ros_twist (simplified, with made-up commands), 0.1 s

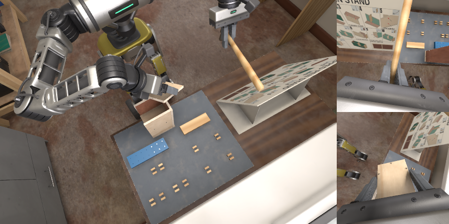R 434 -53 302, 6 52 -85, 83 45 33, 86. L 426 226 315, 40 -7 -92, -26 -97 -3, 12. Base. Camera 684 -163 806, -32 15 -94, 56 83 -6

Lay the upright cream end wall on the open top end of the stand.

right_twist: {linear: {x: 0.019, y: -0.089, z: -0.011}, angular: {x: 0.70, y: 0.70, z: -0.68}}
right_gripper: {position: 0.076}
left_twist: {linear: {x: 0.000, y: 0.000, z: 0.000}, angular: {x: 0.00, y: 0.00, z: 0.00}}
left_gripper: {position: 0.000}
cmd_vel: {linear: {x: 0.000, y: 0.000}, angular: {z: 0.00}}
